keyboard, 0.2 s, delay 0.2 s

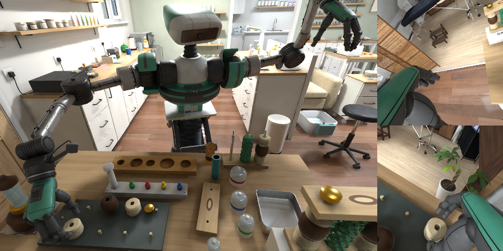R -330 474 291, 30 95 3, 8 1 -100, 50, tips 15 15 124, 24 79 125, 6 79 126, -10 40 66, -21 39 60. L 496 98 698, 0 100 0, -45 0 89, 96, tips 15 12 123, 21 -106 124, 4 -106 125, -13 -107 122, -28 -104 102. Base. Camera 530, -1 51 86, 100 2 0

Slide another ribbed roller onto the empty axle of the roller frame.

-
